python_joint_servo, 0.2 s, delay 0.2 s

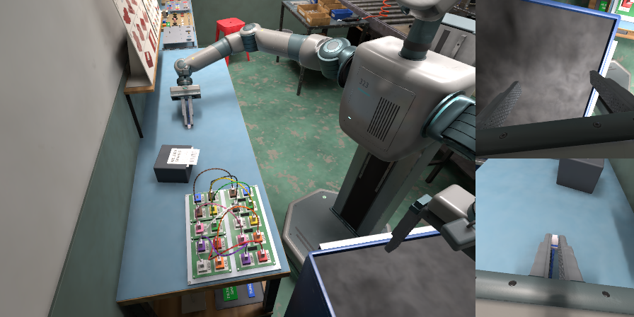R joints 61 80 -77 75 -32 69 -96, 555 -520 817, 27 77 -57, 94 -33 0, 13. L joints 129 68 -101 117 -66 106 -130, 452 398 1064, 0 0 -100, 0 -100 0, 128. Torso joints 592. Base. Camera 805 403 1509, -33 -63 -70, -88 47 -1
right.servo_j([1.060, 1.403, -1.342, 1.318, -0.567, 1.207, -1.683])
right.gripper.move(0.013)
left.servo_j([2.244, 1.192, -1.767, 2.034, -1.152, 1.843, -2.266])
left.gripper.move(0.128)
torso.move(0.592)
base.move(0.000, 0.000, 0.000)

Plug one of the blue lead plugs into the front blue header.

right.servo_j([1.143, 1.469, -1.322, 1.515, -0.706, 1.170, -1.370])
right.gripper.move(0.000)
